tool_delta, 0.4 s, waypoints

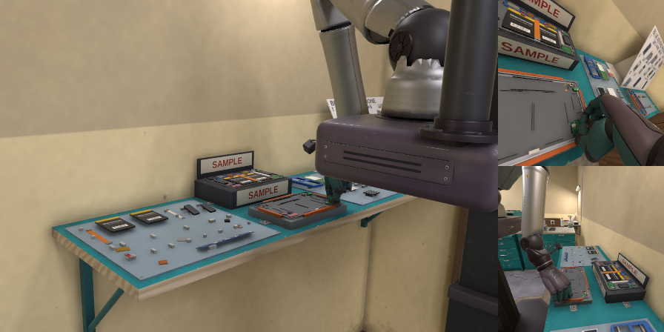R 228 341 1126, 1 100 0, -6 0 100, 0, tips 17 42 103, 19 53 105, 7 44 69, -10 40 62, -21 40 56. Base. Camera 355, 1 21 98, 100 -3 0

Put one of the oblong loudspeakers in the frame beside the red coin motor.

R499500477500500496502t501492503i499507503m500500505r500500504l500499504 B500500500
